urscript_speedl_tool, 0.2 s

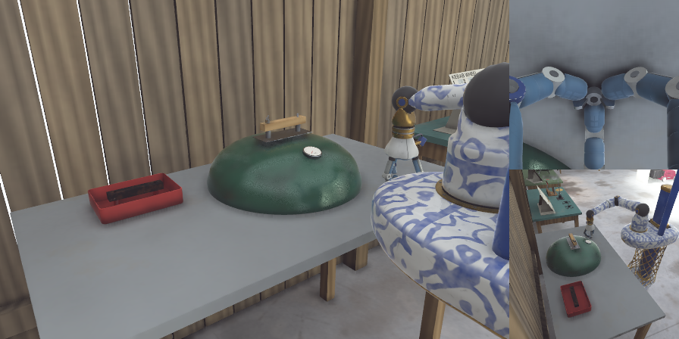R 409 482 1100, 1 100 0, 5 0 -100, 15, tips 0 -15 133, 14 8 133, -13 8 133. Base. Camera 481, -1 36 93, 100 3 0

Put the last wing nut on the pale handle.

speedl(in_tool([0.000, 0.000, 0.000, 0.00, 0.00, 0.00]), a=5)
rq_move(234)
set_thumb([0.000, -0.005, 0.000])
set_index([-0.014, -0.008, 0.000])
set_middle([0.001, -0.004, -0.002])
set_base([0.000, 0.000, 0.00])
